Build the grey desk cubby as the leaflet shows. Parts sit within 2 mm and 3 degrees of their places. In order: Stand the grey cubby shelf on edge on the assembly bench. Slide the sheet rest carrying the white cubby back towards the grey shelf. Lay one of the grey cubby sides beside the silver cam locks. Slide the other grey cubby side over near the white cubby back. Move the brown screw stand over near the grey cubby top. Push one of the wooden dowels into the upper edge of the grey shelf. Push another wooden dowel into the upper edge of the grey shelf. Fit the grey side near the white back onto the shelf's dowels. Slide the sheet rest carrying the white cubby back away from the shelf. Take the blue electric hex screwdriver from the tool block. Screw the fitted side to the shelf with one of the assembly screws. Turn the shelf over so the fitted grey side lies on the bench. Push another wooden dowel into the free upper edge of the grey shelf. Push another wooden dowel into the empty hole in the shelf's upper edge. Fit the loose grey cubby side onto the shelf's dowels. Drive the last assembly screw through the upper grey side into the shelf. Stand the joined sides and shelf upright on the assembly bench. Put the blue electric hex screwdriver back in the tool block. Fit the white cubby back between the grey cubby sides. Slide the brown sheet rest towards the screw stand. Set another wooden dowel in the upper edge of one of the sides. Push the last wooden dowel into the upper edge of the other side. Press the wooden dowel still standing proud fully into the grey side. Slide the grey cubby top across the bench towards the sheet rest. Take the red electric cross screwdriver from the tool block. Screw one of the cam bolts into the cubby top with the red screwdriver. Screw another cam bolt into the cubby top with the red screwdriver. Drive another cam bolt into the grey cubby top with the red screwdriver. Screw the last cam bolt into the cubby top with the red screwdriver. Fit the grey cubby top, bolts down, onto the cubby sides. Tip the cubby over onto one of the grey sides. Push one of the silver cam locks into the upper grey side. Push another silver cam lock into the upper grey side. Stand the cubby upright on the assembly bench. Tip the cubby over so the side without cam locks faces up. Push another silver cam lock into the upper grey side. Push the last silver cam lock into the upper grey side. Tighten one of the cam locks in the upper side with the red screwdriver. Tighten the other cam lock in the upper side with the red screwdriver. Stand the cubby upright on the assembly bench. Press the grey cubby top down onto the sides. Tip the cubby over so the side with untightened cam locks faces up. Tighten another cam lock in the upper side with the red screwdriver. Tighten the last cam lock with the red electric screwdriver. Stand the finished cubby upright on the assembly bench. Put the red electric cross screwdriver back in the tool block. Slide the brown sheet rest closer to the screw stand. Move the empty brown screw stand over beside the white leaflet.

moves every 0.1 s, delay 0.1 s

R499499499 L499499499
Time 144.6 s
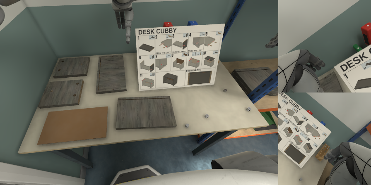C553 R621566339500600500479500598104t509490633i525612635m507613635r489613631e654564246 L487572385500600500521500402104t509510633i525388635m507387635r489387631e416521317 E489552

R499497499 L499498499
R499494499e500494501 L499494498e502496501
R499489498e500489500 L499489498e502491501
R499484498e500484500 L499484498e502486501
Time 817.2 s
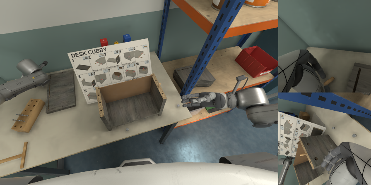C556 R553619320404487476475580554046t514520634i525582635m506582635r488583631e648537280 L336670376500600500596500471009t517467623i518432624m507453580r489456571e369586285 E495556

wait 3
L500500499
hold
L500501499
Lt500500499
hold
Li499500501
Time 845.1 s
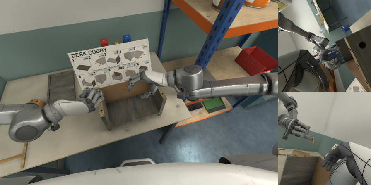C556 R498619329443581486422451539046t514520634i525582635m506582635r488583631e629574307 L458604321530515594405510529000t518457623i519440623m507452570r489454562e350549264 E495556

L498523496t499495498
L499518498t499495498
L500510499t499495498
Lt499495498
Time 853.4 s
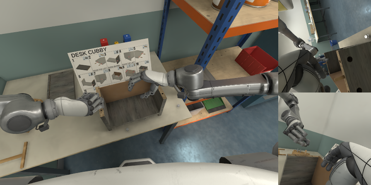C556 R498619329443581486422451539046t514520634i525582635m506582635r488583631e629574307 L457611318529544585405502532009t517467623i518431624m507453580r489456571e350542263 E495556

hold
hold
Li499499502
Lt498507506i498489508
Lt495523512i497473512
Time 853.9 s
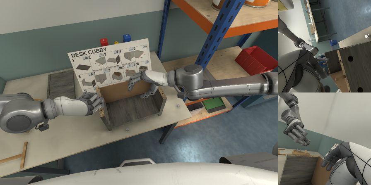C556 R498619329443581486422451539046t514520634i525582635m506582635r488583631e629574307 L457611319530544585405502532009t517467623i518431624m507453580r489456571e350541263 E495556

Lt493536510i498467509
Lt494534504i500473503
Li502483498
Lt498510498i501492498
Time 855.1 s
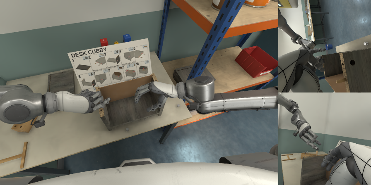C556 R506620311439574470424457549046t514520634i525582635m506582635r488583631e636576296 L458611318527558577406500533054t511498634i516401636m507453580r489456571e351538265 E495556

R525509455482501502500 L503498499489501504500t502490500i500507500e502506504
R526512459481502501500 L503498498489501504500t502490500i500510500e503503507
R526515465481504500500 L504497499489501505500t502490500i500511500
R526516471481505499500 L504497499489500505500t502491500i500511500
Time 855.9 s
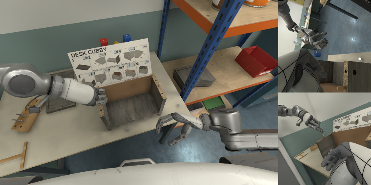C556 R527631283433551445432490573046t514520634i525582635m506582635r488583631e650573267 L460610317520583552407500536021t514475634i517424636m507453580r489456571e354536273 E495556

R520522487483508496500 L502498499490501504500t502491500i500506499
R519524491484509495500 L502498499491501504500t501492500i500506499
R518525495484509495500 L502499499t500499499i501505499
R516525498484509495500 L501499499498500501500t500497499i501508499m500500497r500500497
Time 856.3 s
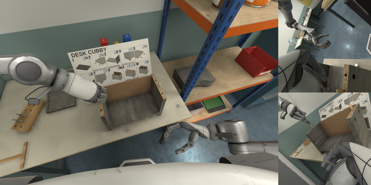C556 R535640279429541443442512581046t514520634i525582635m506582635r488583631e652570260 L461610317516590540407500537006t516466634i517433635m507453580r489456571e356535278 E495556

R515525499485510495500 Lt500500501i500500501m499500501r500500501
R514524499486510495500 Lt500498501i499499501r500500501
R513521499487509496500 Lt500502501
R511518499489507496500 Lt500498500
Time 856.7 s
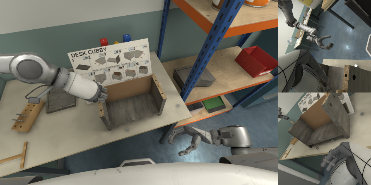C556 R542650279423533445455533583046t514520634i525582635m506582635r488583631e653571258 L461610317515591540407500537004t516465634i517436636m506453580r489457571e357534279 E495556

R509514499492505497500
R506510499494504497500
R503504499
hold
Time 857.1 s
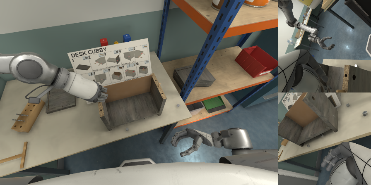C556 R545655279421530447462545581046t514520634i525582635m506582635r488583631e652572257 L461610317515591540407500537003t516463634i517436636m506453581r489456571e357534279 E495556

R500499499500500500500
hold
L499501499
L498505500
L498510500
L498510500
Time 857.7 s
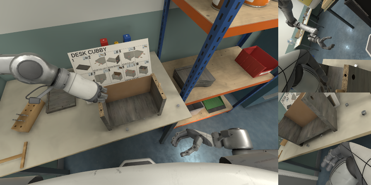C556 R545655279420530447463545581046t514520634i525582635m506582635r488583631e652572258 L461611317515591540407500537003t516463634i517436636m506453581r489456571e357535279 E495556

L499508499
L500508499
L500510499
L500512499
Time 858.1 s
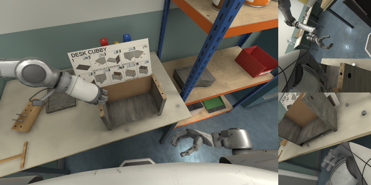C556 R545655279421530447463545581046t514520634i525582635m506582635r488583631e653572258 L460615317515591540407500537004t516464635i517436636m506453581r489456571e357537280 E495556

L500514499
L500516499
L499518499
L499519499
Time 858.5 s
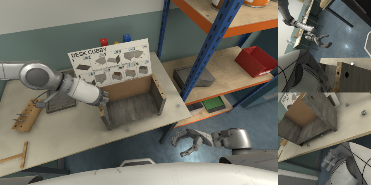C556 R545656279421530447463545581046t514520634i525582635m506582635r488583631e652572258 L460618318515590541407499537004t516464634i517436636m506453581r489456571e357539281 E495556

L499520499
L500519499t500499500
L500518499
Lt500498501
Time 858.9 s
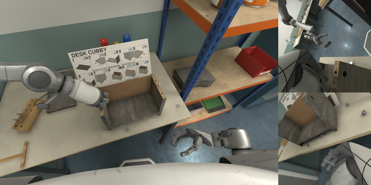C556 R545656280420530447463545581046t514520634i525582635m506582635r488583631e652572259 L460620318514590542407498536004t516464634i517436636m506453581r489456571e357539282 E495556

hold
hold
hold
L499507499
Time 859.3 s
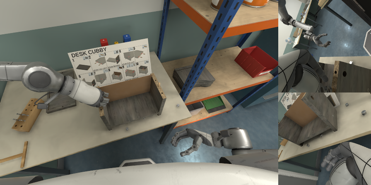C556 R545656280420530447462545581046t514520634i525582635m506582635r488583631e652572259 L460620318514590542407497536003t516464634i517436636m506453581r489456571e358539283 E495556

L499495499
L500484499
L502474498
L508468499t500501500
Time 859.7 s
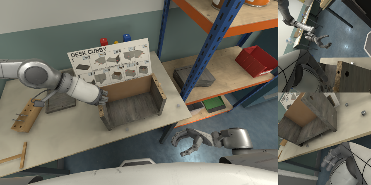C556 R545655279421529447463545581046t514520634i525582635m506582635r488583631e653572257 L460615317515591540407499537002t516462635i517436636m506453581r489456571e357538280 E495556

L517469502
L532478509
L546489514
L553496517
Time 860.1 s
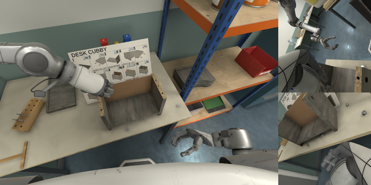C556 R545655279421530447463545581046t514520634i525582635m506582635r488583631e653572258 L469605320515591540407500537003t516463635i517436636m506453581r489456571e361532285 E495556

L553497516
L552498514
L552500513e553490542
L552503514
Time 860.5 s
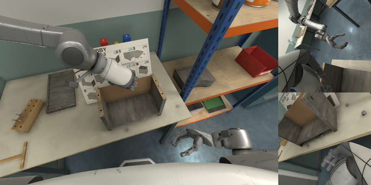C556 R545655279421529447462545581046t514520634i525582635m506582635r488583631e652572257 L491604327515591539407500537003t516463635i517436636m506453581r489456571e379528306 E495556

L552505515
L550508515
L547508514
L540508512
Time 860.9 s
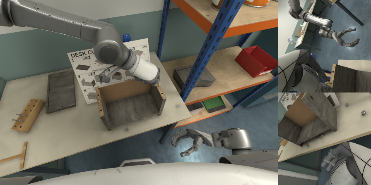C556 R545656279421529447463545581046t514520634i525582635m506582635r488583631e652572257 L512607334515591539407499537003t516463635i517436636m506453581r489456571e401527320 E495556

L533506510
L524504507
L517503505
R499500499 L509501502
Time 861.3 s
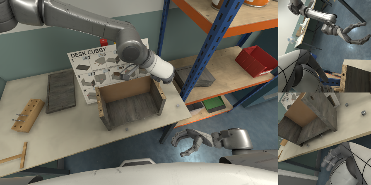C556 R545655279421529447462545581046t514520634i525582635m506582635r488583631e652572257 L525610338515591539407499537003t516463635i517436636m506453581r489456571e416530326 E495556

hold
hold
hold
hold
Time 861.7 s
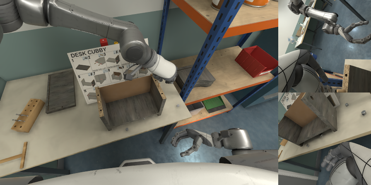C556 R545656279421530447463545581046t514520634i525582635m506582635r488583631e652572257 L527610339515591540407500537003t516463635i517436636m506453581r489456571e418530327 E495556

hold
L498500498
hold
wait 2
L498504499
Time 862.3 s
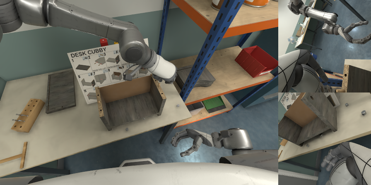C556 R545656279421530447463545581046t514520634i525582635m506582635r488583631e652572257 L527610338515591540407500537003t516463635i517436636m506453581r489456571e418530327 E495556

L497508500
L498509500
L498508499
L499508499
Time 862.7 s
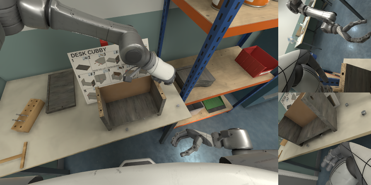C556 R545656279421530447463545581046t514520634i525582635m506582635r488583631e652572257 L526613339515591540407500537003t516463635i517436636m506453581r489456571e418532327 E495556

L499509498
L499511498
L499513498e505507502
L499515499e504509502
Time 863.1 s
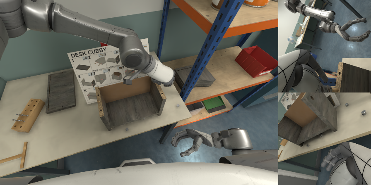C556 R545656279421530447463545581046t514520634i525582635m506582635r488583631e652572257 L526616339515590540407500537003t516463635i517436636m506453581r489456571e419534328 E495556

L499517499e503512502
L498519499e502514502
L498519499
L498519499
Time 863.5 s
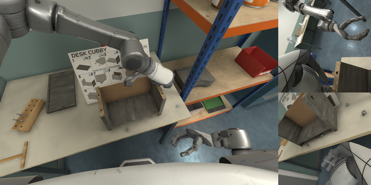C556 R545656279421530447463545581046t514520634i525582635m506582635r488583631e652573258 L527619340515590541407499537003t516463634i517436636m506453581r489456571e420535329 E495556

hold
L499517499
hold
hold
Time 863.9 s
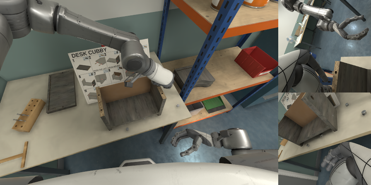C556 R545656279421530447463545581046t514520634i525582635m506582635r488583631e652573259 L527620340515590541407499536003t516464634i517436636m506453581r489456571e421535329 E495556

hold
L498517499
hold
L498518499
Lt500500501
L498518499
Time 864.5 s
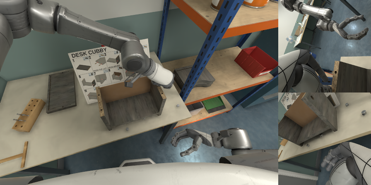C556 R545656279421530447463545581046t514520634i525582635m506582635r488583631e652573259 L527620340515590541407498536003t516463634i517436636m506453581r489456571e421535330 E495556

hold
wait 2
L499507499
L499496499t500501501
L499485499
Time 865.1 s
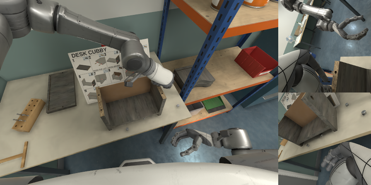C556 R545656279421530447463545581046t514520634i525582635m506582635r488583631e652572258 L526620340514590541407498537002t516463634i517436636m506453581r489456571e421534329 E495556

L499475498
L498469497
L498469497
L499480498
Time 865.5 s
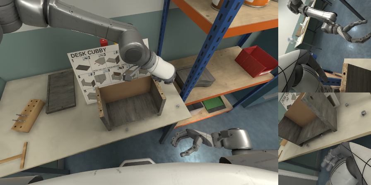C556 R545656279421530447463545581046t514520634i525582635m506582635r488583631e652572257 L526610339515590540407499537003t516464635i517436636m506453581r489456571e418531327 E495556

hold
hold
hold
Li500499500
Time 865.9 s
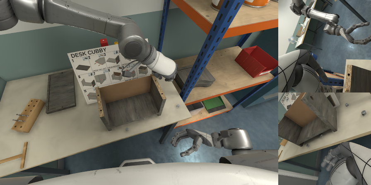C556 R545656279420529447463545581046t514520634i525582635m506582635r488583631e652572257 L526607339515591540407500537003t516464635i517436636m506453581r489456571e417529326 E495556

Lt499508501i500493500m500498504r500500501
Lt495528502i499460498m499485525r499497516
Lt492552494i504436486m498449540r497471543
Lt492561483i504438480m498416528r495425544
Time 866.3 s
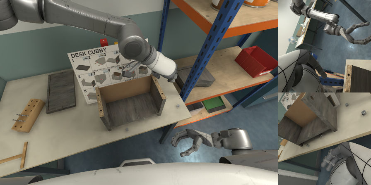C556 R545656279421530447463545581046t514520634i525582635m506582635r488583631e652572257 L526607339515591540407500537036t513481637i516412636m506446597r489456581e417529327 E495556

Lt494545482i504461480m500426508r499407519
Lt497527483i505486490m502457493r502430494
L499499498t499513489i505493494m502486495
Li503496496m501491495r502490494
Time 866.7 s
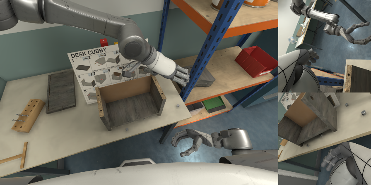C556 R545656279421530447463545581046t514520634i525582635m506582635r488583631e652572257 L526607339515591540407500537104t506537618i523362615m506364616r487362612e417529326 E495556

hold
L496500499500499500500
L483499500499498499500
L467499502498496499500
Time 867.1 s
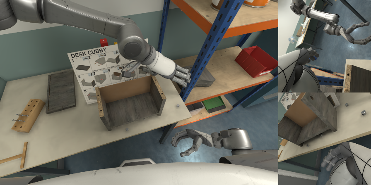C556 R545656279420529447463545581046t514520634i525582635m506582635r488583631e652572257 L525607339515591540407500536104t506539615i524358612m506357612r489357609e416528326 E495556

L451499503497495499500
L444499504497494499500
L441499505496493499500
L442500505496493499500
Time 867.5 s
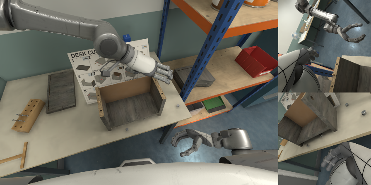C556 R545656279421530447463545581046t514520634i525582635m506582635r488583631e652572257 L506606340514592537404503529104t506539615i524358612m506357612r489357609e399531320 E495556

L442500505496494500500
L443500505497494500500
L442500505496493499500
L441500504496493499500
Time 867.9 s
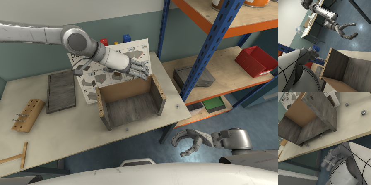C556 R545656279420530447463545581046t514520634i525582635m506582635r488583631e652572257 L482606343512593534402505520104t506539615i524358612m506357612r489357609e378536306 E495556

L441502504496494499500
L442505504496495500500
L443509504495495499500
L443511504494495499500
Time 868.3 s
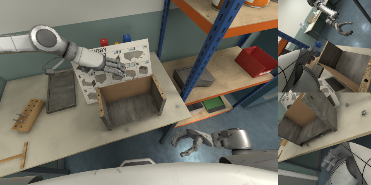C556 R545656279421530447463545581046t514520634i525582635m506582635r488583631e652572257 L458608344511595529401508511104t506539615i524358612m506357612r489357608e363541289 E495556

L443514503494496499500
L444515502494497499500
L445516502494497499500
L445516502494497499500
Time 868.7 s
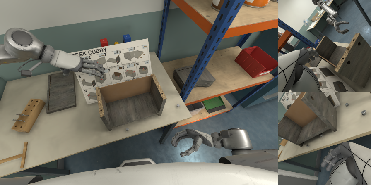C556 R545656279421530447463545581046t514520634i525582635m506582635r488583631e653572257 L435614345512597521401511505104t506539615i524358612m506357612r489357608e355545275 E495556

L444516502494497499500
L444516502494497499500
L444516503494497499500
L445517503493496499500
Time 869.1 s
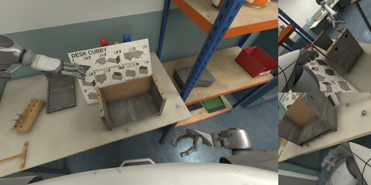C556 R545656279421530447463545581046t514520634i525582635m506582635r488583631e653572258 L412620346514598513401514500104t506539615i524358612m506357612r489357608e351549268 E495556

L447519505493496500500e502508503
L450523509494495501500e504512511
L457529516495492504500e507517517
L465536522495490506500e511523522
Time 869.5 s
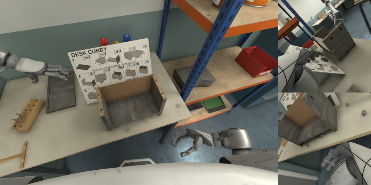C556 R545655279421530447463545581046t514520634i525582635m506582635r488583631e653571258 L390628348515599505402516493104t506539615i524358612m506357612r489357608e352551268 E495556

L474540527496489507500e515523528
L482542530497488508500e518525529
L487537529498489509500
L490533524499491508500
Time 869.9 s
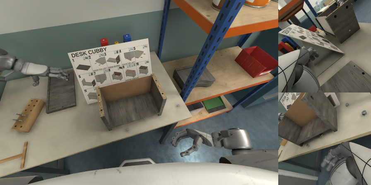C556 R545656279421530447463545581046t514520634i525582635m506582635r488583631e653572257 L379645359507600501403507476104t506539615i524358612m506357612r489357608e357562278 E495556

L493525519499493507500
L496518514499494505500
L499509509
L500503503
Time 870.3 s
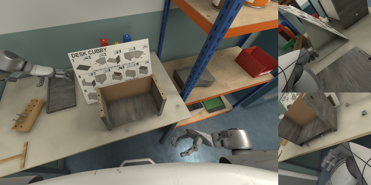C556 R545656279421530447463545581046t514520634i525582635m506582635r488583631e653572257 L375655366499600498406499467104t506539615i524358612m506357612r489357608e363570285 E495556

L501499500501500501500
hold
hold
hold
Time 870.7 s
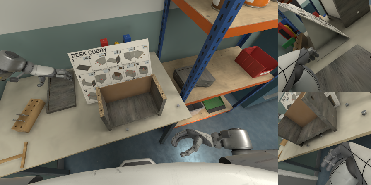C556 R545656279421530447463545581046t514520634i525582635m506582635r488583631e653572257 L375656367498600499406498467104t506539615i524358612m506357612r489357608e364570286 E495556

hold
L501499499
L502499499
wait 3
L500510500
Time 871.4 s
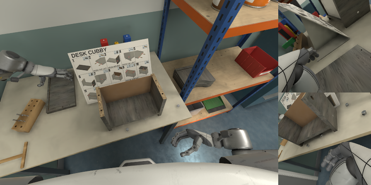C556 R545656279421530447463545581046t514520634i525582635m506582635r488583631e653572257 L375656367498600499406498467104t506539615i524358612m506357612r489357608e364570286 E495556

L500521500
L501524500
L501519500
L501515499
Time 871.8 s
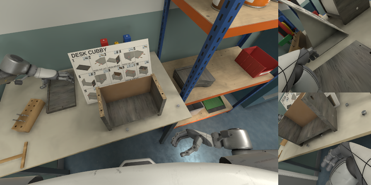C556 R545656279421530447463545581046t514520634i525582635m506582635r488583631e653572257 L375662367499600499406498467104t506539615i524358612m506357612r489357608e366575288 E495556

L500512499
L500510499
L500510499
L500506499
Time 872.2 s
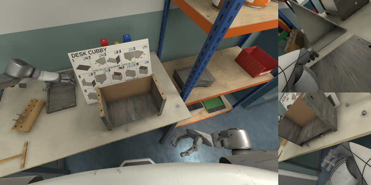C556 R545656279421530447463545581046t514520634i525582635m506582635r488583631e653572257 L375668367499600499406498467104t506539615i524358612m506357612r489357608e369580289 E495556

L501502499
hold
Lt500501499
Lt500499501i500502502m500502502r500503502
Lt500495503i500505505m500505505r500506506
